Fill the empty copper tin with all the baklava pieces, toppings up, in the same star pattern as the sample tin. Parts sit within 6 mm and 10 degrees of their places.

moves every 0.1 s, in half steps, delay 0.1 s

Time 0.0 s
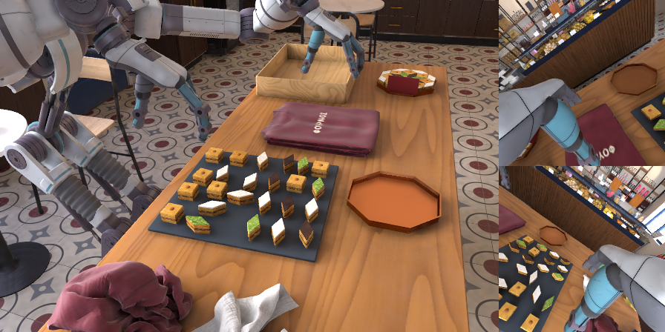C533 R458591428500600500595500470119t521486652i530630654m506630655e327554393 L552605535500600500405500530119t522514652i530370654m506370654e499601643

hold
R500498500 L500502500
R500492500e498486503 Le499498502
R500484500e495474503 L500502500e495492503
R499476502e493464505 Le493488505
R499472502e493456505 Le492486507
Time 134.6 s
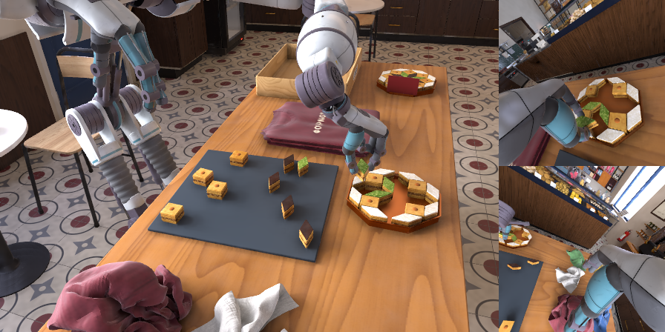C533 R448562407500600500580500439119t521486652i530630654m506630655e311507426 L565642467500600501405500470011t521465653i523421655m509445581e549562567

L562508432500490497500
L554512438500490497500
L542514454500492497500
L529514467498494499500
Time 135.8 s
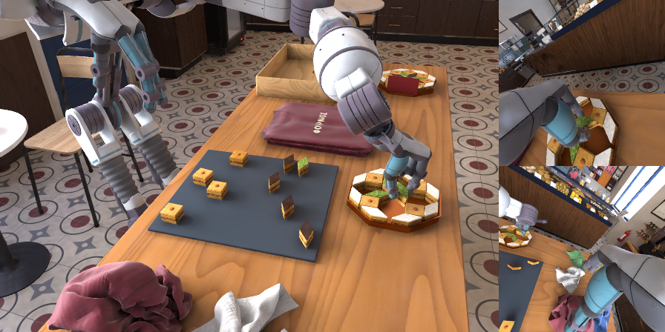C533 R448562407500600500580500439119t521486652i530630654m506630655e311508426 L584646446500600500409500459011t521465653i523421655m509445581e539567546

L500504503500498500500
L500508503500496500500
L499518502
L498526499e493508492
L498534499
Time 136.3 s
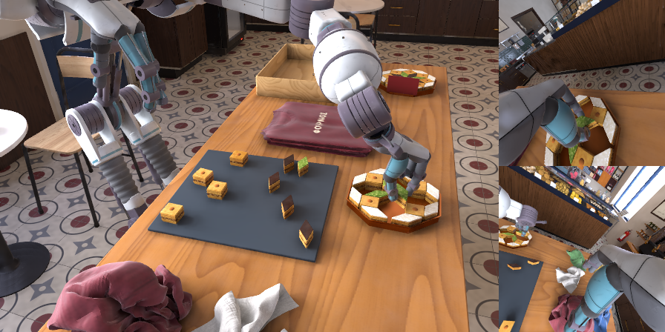C533 R448562407500600500580500439119t521486652i530630654m506630655e311508426 L584648447500600500409500458011t521465653i523421655m509445581e538568545

L500530500500500500500
L500528503
L502520501t501495499i501506499
Lt500498500i500502500
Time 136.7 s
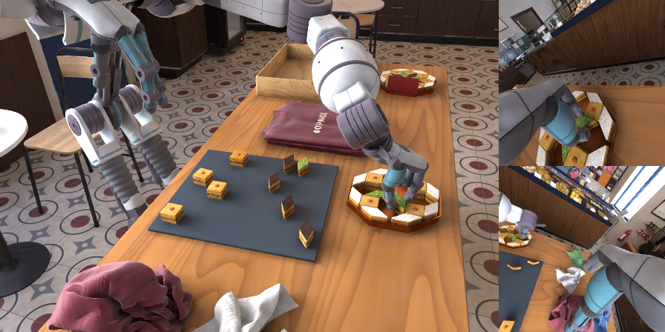C533 R448562407500600500580500439119t521486652i530630654m506630655e311507426 L584654447500600500409500458011t521465653i523421655m509445581e537571544

Lt500501500i500499500
hold
Lt500501500
Lt500501500i500499500
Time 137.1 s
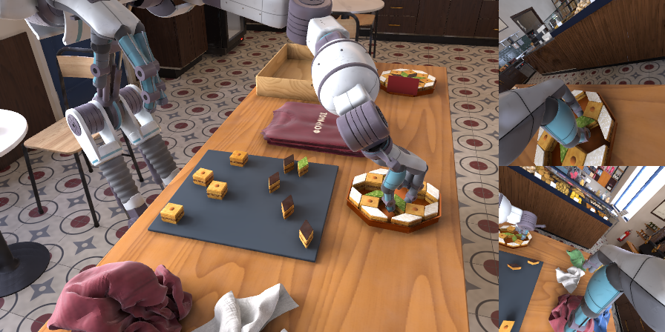C533 R448562407500600500580500439119t521486652i530630654m506630655e311507426 L584655447500600500409500458014t521466653i523419655m509445581e537572544

Lt500503500i499497500
Lt500504500i499496500
Lt500503500i499496500m500500502
Lt500501500m500501507
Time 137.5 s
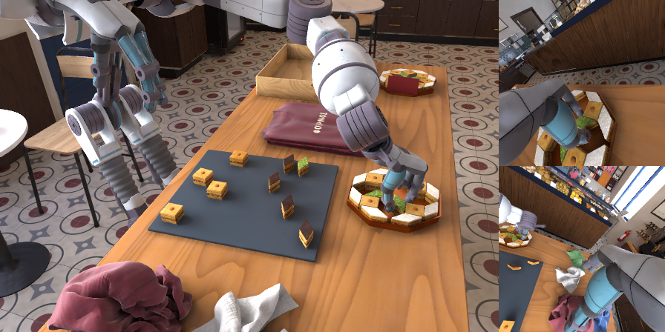C533 R448562407500600500580500439119t521486652i530630654m506630655e311507426 L584655447500600500409500458017t521469653i523417655m509445581e537572544

Lt500499500m500500507
Li500500499m500500504
Lm499500503
Lm499500503
hold
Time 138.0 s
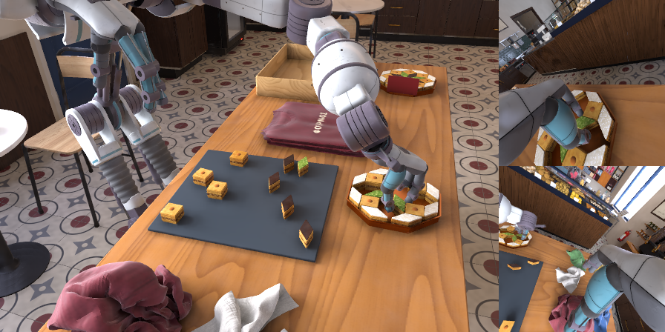C533 R448562407500600500580500439119t521486652i530630654m506630655e311507426 L584655447500600500409500458018t521469653i522415655m509446588e537572544

Lm500500503
Lm500500503
L500494500
L500464500
L499434502500502500500t500498500i500501500e516462512
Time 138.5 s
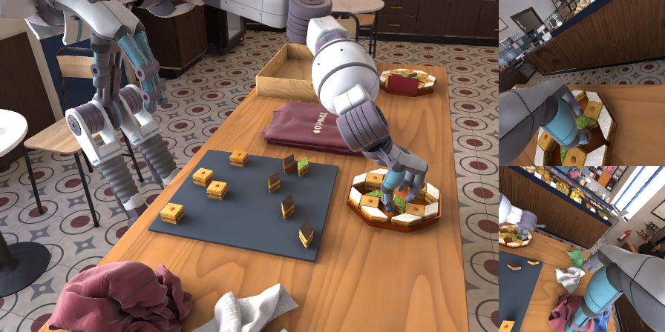C533 R448562407500600500580500439119t521486652i530630654m506630655e311507426 L584655447500600500409500458018t521469653i522414655m508446592e537572544

L491440508500510500500t500495500i500504500e523460526
L480470515500518500500t500495500
L470492522502528501500t500495500i500504500
L464492525502536501500t500495500i500504500
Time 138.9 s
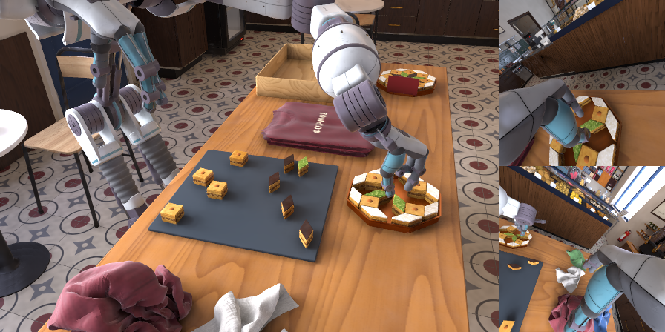C533 R448562407500600500580500439119t521486652i530630654m506630655e311507426 L581645448501600500407501463013t521465653i523417655m508446593e541565549

L461492530499540502500t500496500i500504500
L458494533499540502500t500496500i501504500e532482572
L457494535499540502500t500496500i501505500e529480569
L455496533502540501500t500496500
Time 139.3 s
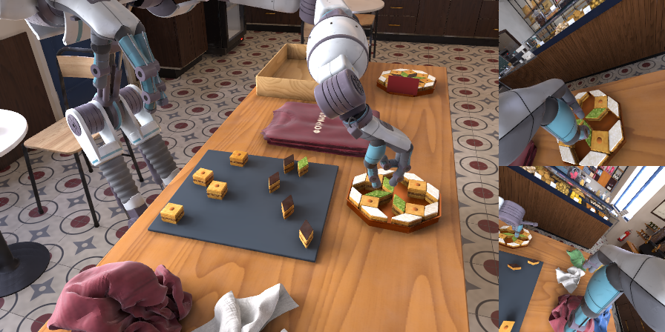C533 R448562407501600500580500439119t521486652i530630654m506630655e311508426 L574644454501600500401501489006t521460653i523421655m508446593e547563563

L455498533502540501500t500495500i500504500
L455498533500540503500t500495500i500504500
L455498533499540502500t500495500i500504500e517488565
L455500533499540502500t500495500i501505500e515486561
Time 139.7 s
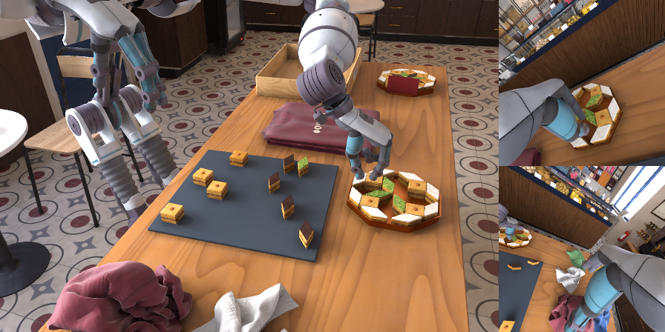C533 R448562407501600500580500439119t521486652i530630654m506630655e311508426 L565643460501600501401501514000t522456653i524425655m508446593e552560576

L455500533500540500500t500495500i501505500e512486558
L457500535502540501500i501505500
L457498535502540501500i500505500
L457502535500540503500t500496499i500503499
